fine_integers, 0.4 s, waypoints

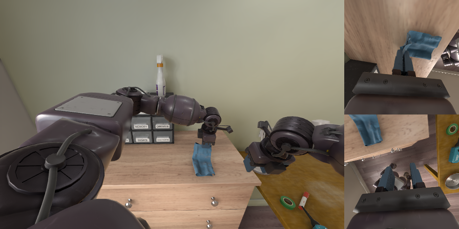R 540 117 178, 25 28 -93, 71 -71 -2, 39. L 597 340 103, 12 12 -99, -74 -66 -17, 2. Camera 129 70 498, 61 68 -40, 75 -66 0
53967,11675,17795,-27120,-11170,-5087,3854,59659,33963,10293,-27230,12200,-970,210

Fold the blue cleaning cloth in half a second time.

52799,5050,21565,-27118,-11163,-5080,6016,57116,31362,7732,-26079,11076,-1666,15
